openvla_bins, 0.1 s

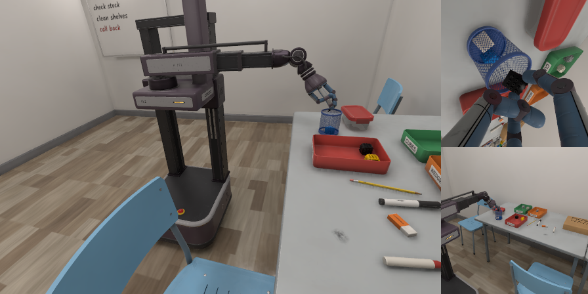R 461 -172 952, 56 83 1, 56 -37 -74, 32, tips 0 29 102, 20 10 148, -20 10 148. Camera 455, -8 -88 -47

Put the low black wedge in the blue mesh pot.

128 131 129 132 125 132 31 128 128 128 128 128 128 128 128 128
